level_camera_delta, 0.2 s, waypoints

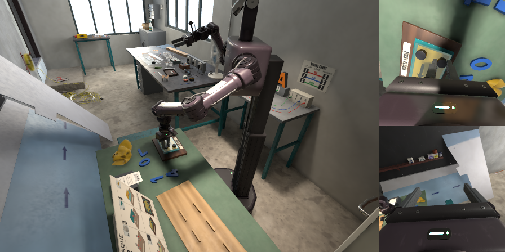R -96 290 1405, -93 29 -21, -22 2 98, 110. L -134 803 936, 0 100 0, -76 0 -65, 23. Base. Camera 878, 1 57 82, 100 -2 0

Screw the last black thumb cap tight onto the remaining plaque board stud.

R500500500500500500500 L501502500501500500490 B500500500
